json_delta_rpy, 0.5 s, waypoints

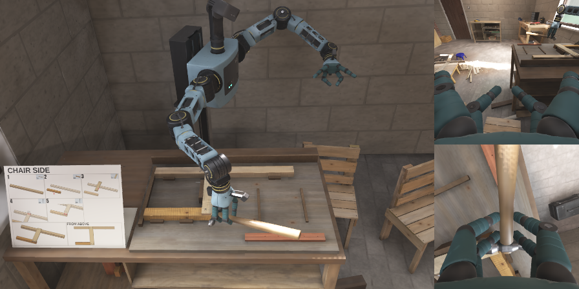R 354 -712 111, 10 0 -100, -4 -100 0, 16, tips 19 -16 130, 19 16 131, -19 17 131, -19 -17 130. L 574 144 217, 28 -93 -24, -96 -29 0, 112, tips 19 91 116, 19 -91 117, -19 -17 132, -19 17 131. Base. Camera 690 -1490 1083, -33 72 -61, 93 37 -6

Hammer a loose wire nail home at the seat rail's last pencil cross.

{"right": {"position": {"x": -26.9, "y": 24.8, "z": 29.4}, "rotation": {"roll": -1.3, "pitch": -14.5, "yaw": -2.4}, "grip": 0.01, "thumb": {"thumb_x": 0.0, "thumb_y": 24.6, "thumb_z": -13.0}, "index": {"index_x": 0.0, "index_y": -37.6, "index_z": -24.3}, "middle": {"middle_x": 0.0, "middle_y": -37.3, "middle_z": -23.7}, "ring": {"ring_x": 0.0, "ring_y": 36.8, "ring_z": -23.1}}, "left": {"position": {"x": -0.6, "y": 0.5, "z": 0.2}, "rotation": {"roll": -0.1, "pitch": 0.0, "yaw": 0.0}, "thumb": {"thumb_x": -0.1, "thumb_y": 0.0, "thumb_z": 0.0}, "index": {"index_x": 0.0, "index_y": 0.5, "index_z": -0.3}, "middle": {"middle_x": 0.0, "middle_y": 0.1, "middle_z": 0.0}, "ring": {"ring_x": 0.0, "ring_y": 0.3, "ring_z": 0.1}}, "base": {"forward": -0.1, "left": 0.0, "turn_left": 0.0}}
